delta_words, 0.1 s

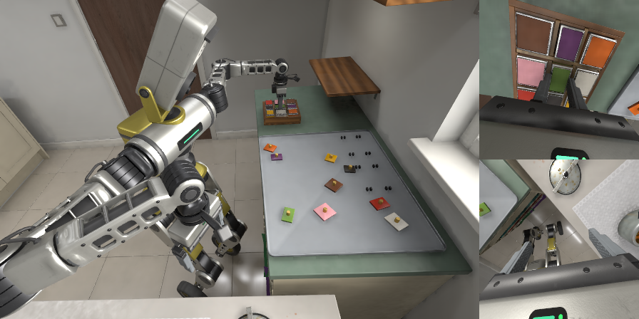R -122 511 282, 0 100 0, -49 0 -87, 110. L 161 683 1163, 0 100 0, -3 0 -100, 32. Base. Camera 753, -6 67 74, 100 8 0

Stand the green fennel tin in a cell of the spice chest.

R right 0 L down 3 close 6 B500500500
